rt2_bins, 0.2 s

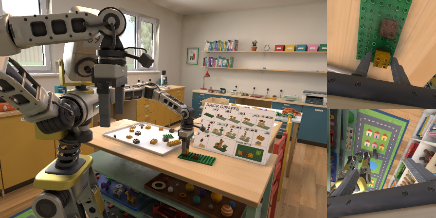R 279 -373 383, 0 0 -100, 0 -100 0, 110. L 503 256 43, 0 0 -100, -39 -92 0, 45. Base. Camera 423 -883 514, -4 98 -21, 100 5 4

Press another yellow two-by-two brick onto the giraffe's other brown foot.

0 128 128 128 128 128 128 0 128 128 133 128 128 128 152 128 128 128
